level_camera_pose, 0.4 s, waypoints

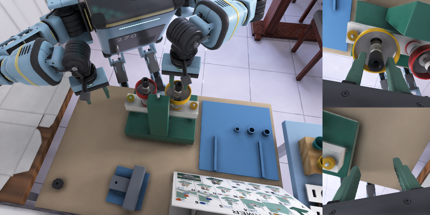R -236 631 414, 1 100 0, -93 1 -38, 58. L 55 569 423, 0 100 0, -99 0 15, 35. Base. Camera 871, -1 86 51, 100 1 0
R441658354501600500407501462058 L514642356500600500401500515035 B500500500

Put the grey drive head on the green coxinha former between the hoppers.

R446660344 L515635357500600500401500514035
